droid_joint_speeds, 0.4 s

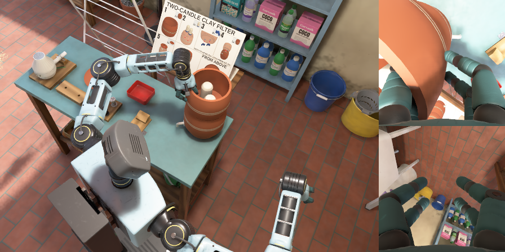R joints 111 77 -98 104 -102 84 83, 521 -427 1051, 39 -17 -91, -47 81 -35, 40, tips 18 -28 131, 19 28 131, -19 28 131, -19 -28 131. L joints 104 42 -84 91 -81 97 -166, 521 173 1092, 12 -9 -99, -81 57 -15, 5, tips 19 10 130, 19 -12 131, -19 -11 131, -19 10 131. Torso joints 679. Base. Camera -116 -393 2194, 41 34 -85, 71 -70 6

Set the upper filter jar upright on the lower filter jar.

[0.00, 0.00, 0.00, 0.00, 0.00, 0.00, 0.00, 0.64, 0.000, 0.000, 0.000, 0.000, 0.000, 0.000, 0.000, 0.000, 0.000, 0.000, 0.000, 0.000, 0.01, -0.03, 0.00, -0.05, 0.01, 0.03, -0.01, 0.58, 0.000, 0.046, 0.003, 0.000, -0.049, -0.001, 0.000, -0.058, -0.002, 0.000, 0.046, 0.001, -0.001, 0.000, 0.000, 0.000]
